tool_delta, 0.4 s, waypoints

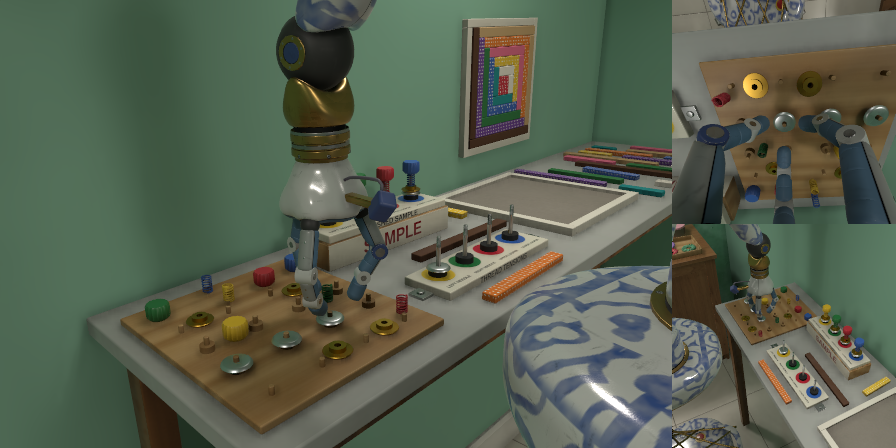R -18 263 558, 1 100 0, -99 1 -15, 39, tips 0 -27 146, 24 14 147, -24 14 146. Base. Camera 314, -1 32 95, 100 4 0

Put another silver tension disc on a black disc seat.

R501500524500500500501i500499500m499500500 B500500500
